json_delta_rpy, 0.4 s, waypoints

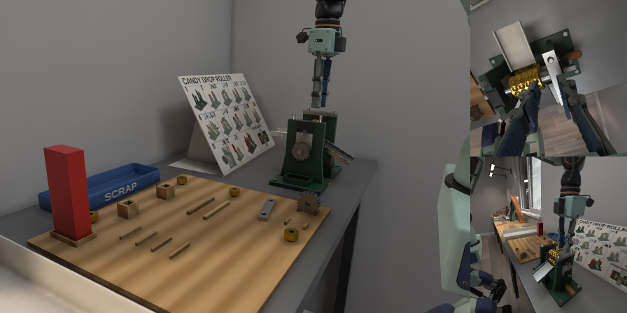R 403 -379 214, 0 2 -100, -9 -100 -2, 29. Base. Camera 150 548 312, 47 -84 -28, -87 -49 3

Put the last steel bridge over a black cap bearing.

{"arm": {"position": {"x": 0.3, "y": 80.6, "z": 10.0}, "rotation": {"roll": -0.3, "pitch": 0.3, "yaw": -17.2}}, "base": {"forward": -0.1, "left": -0.1, "turn_left": 0.0}}
